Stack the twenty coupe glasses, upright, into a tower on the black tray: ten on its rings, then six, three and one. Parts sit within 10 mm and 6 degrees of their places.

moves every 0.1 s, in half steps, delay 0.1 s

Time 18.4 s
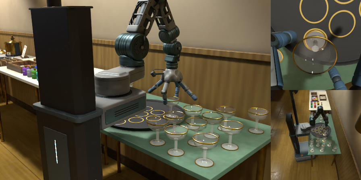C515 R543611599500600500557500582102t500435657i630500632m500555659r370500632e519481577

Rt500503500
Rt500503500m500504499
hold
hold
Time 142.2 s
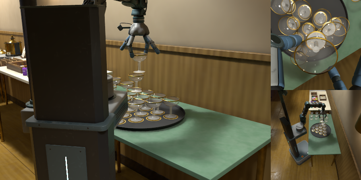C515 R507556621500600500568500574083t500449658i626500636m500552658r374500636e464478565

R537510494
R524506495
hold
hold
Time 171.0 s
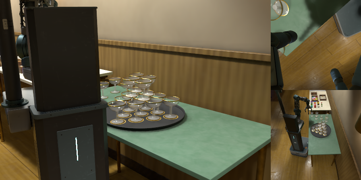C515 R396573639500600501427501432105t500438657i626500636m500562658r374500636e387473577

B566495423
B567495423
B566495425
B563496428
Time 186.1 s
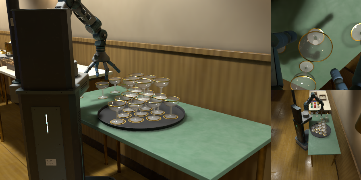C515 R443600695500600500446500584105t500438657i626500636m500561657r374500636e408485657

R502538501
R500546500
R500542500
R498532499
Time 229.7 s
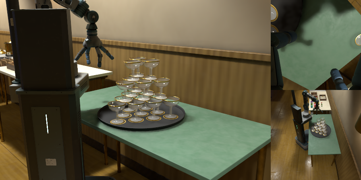C515 R433575659500600500440500580105t500437658i626500636m500562657r374500636e379472627

R409540544e493504482
R409540540e497506488
R407542534e494506498
R406542536e491508505
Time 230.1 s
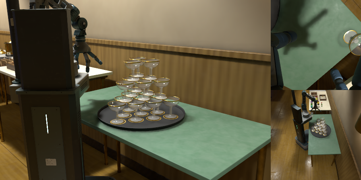C515 R413584667500600500440500580105t500437658i626500636m500562657r374500636e378473625

R405542533e490510513
R403540528e487512521
R407542525e483514525
R412540523
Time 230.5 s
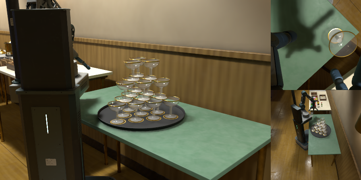C515 R393593674500600500440500580105t500438658i626500636m500562657r374500636e375475629

R420536518
R443526512
R465516507
R484506502
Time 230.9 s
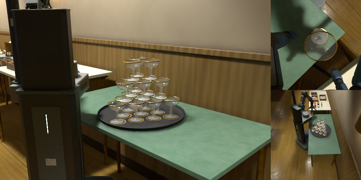C515 R378600678501600500440500580105t500438658i626500636m500562657r374500636e372478634

hold
hold
R502500501
R502504501
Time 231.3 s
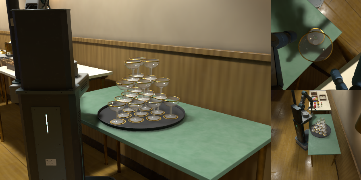C515 R377600678500600500440500580105t500438658i626500636m500562657r374500636e371478634

R502520501
R500536500
R500544500
R500542500
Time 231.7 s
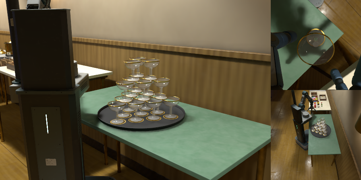C515 R377607678500600500440500580105t500438658i626500636m500562657r374500636e372480640

R501530498
R500520500
hold
hold
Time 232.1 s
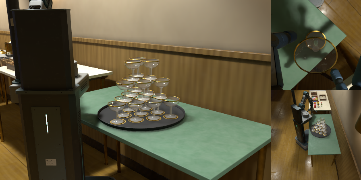C515 R377612678500600500440500580105t500438658i626500636m500562657r374500636e373483644

hold
hold
Rt500511500m500492500
hold
Rm500493500
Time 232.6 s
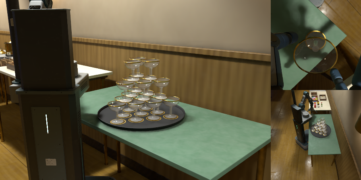C515 R377612678500600500440500580092t500446658i626500636m500557657r374500636e373483644

Rm500494500
Rt500503500m500494500
Rm500494500
Rt500504499m500494500
Rt500505499m500493500
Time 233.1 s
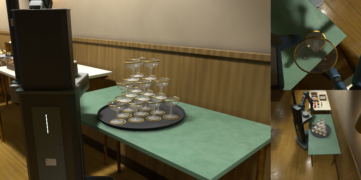C515 R377612678500600500440500580085t500448658i626500636m500552658r374500636e373483644

Rm500493499
Rt500505499m500492499
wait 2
R503490499
R505476498
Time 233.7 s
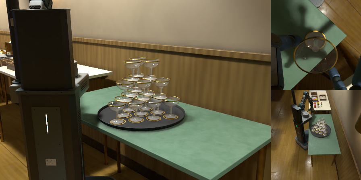C515 R377611678500600500440500580084t500449657i626500636m500552658r374500636e373482643

R514456497
R526438496
R550428491
R572428483
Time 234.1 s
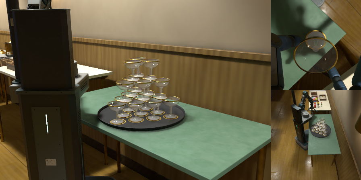C515 R381601677500600501440499580084t500449657i626500636m500552658r374500636e374477633

R589434479
R593438476
R593442475498502499500
R594442473
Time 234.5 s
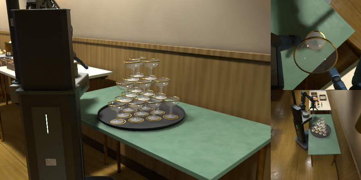C515 R400587672500600501440499580084t500449657i626500636m500552658r374500636e376473624

R592440472498502499500
R591440469
R590440467498502499500e508498497
R591440465
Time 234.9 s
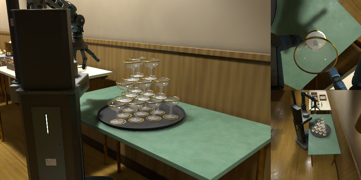C515 R419575666500600500441500581084t500449657i626500636m500552658r374500636e376472622

R590440462500502500500
R589442464
R588440462498502499500
R586440456498504499500
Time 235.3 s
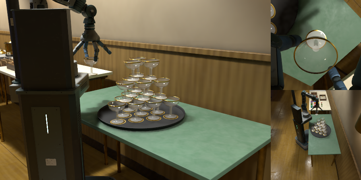C515 R438562658499600501442499581084t500449657i626500636m500552658r374500636e380472625

R584440455
R584440455
R583440453
R582440450501502498500
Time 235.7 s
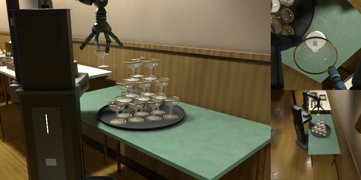C515 R456549649499600500443499582084t500449657i626500636m500552658r374500636e389472630

R581442448
R582442446498502499500
R581444443
R582450441500502500500
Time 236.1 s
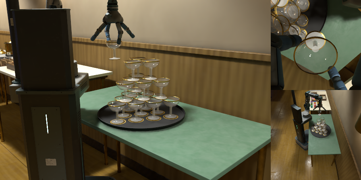C515 R473537637500600500444500583084t500449657i626500636m500552658r374500636e403473634

R583462438500504500500
R584474431e592506504
R582482431e590506497
R577486433e588512488
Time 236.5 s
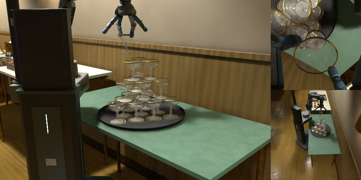C515 R490529623499600500445500583084t500449657i626500636m500552658r374500636e423475634

R563490440501502498500e575518482
R548492453
R532494470
R519496480
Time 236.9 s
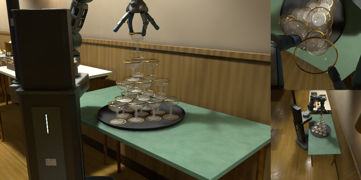C515 R503527612500600501445499584084t500449657i626500636m500552658r374500636e436478631

R508498491
hold
hold
R500528500
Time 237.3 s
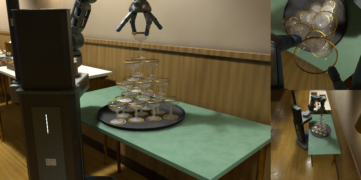C515 R505527610500600500445500584084t500449657i626500636m500552658r374500636e437478630

R498554499
R497550501
R499528502
R500514500
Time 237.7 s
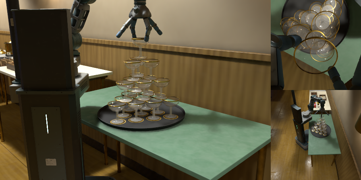C515 R504535610500600500446500584084t500449657i626500636m500552658r374500636e436479630

R500508500
hold
Re499492502
R500502500500500500500e498494504
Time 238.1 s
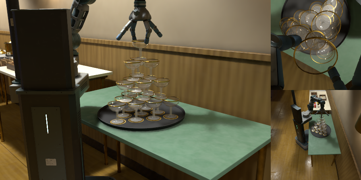C515 R504537610500600500446500584084t500449657i626500636m500552658r374500636e436480630

Re498492504
R500500500
hold
hold
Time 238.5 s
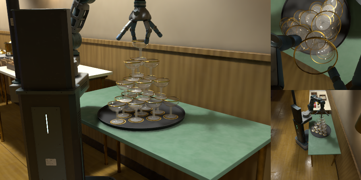C515 R504537610500600500446500584084t500449657i626500636m500551658r374500636e436479631

Rt500488500m500508500
Rt500487500
Rt500487500m500508500
Rt500494500m500507500
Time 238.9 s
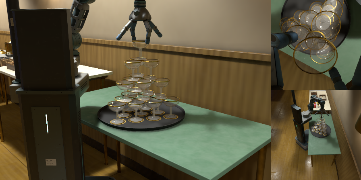C515 R504537610500600500446500584103t500436657i626500636m500558658r374500636e436479631

Rt500501500m500504500
hold
Rt500503500
hold
hold
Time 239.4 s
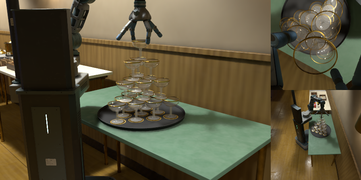C515 R504537610500600500446500584105t500437657i626500636m500562658r374500636e436479631

R500488500
R499472497
R492452488
R483440473
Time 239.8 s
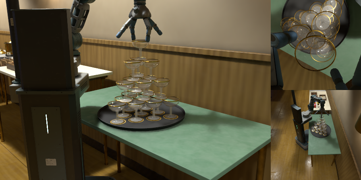C515 R504531609500600500446500584105t500438657i626500636m500562658r374500636e436478630

R464448448e490468504
R450464424e484466502
R443480410
R439486409
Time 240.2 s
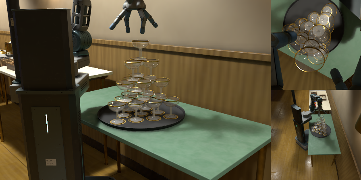C515 R495523595500600500445500584105t500438657i626500636m500562658r374500636e433473630

R438492415
R447498421
R461500440
R474500463
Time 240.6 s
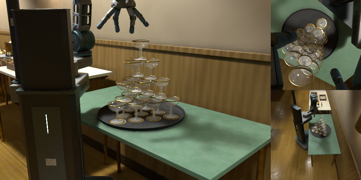C515 R484522579500600500446500584105t500438657i626500636m500562658r374500636e433473628

R489500485
hold
R501500498
hold
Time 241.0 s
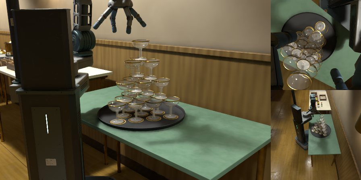C515 R482522577500600500445500584105t500438657i626500636m500562658r374500636e433473628

hold
hold
hold
hold
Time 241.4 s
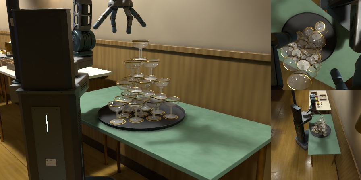C515 R482522577500600500446500584105t500438657i626500636m500562658r374500636e433473627

hold
hold
hold
hold
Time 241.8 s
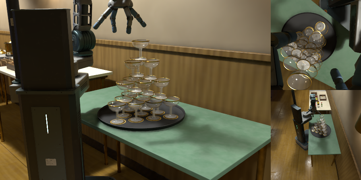C515 R482522577500600500446500584105t500438657i626500636m500562658r374500636e433473627

done
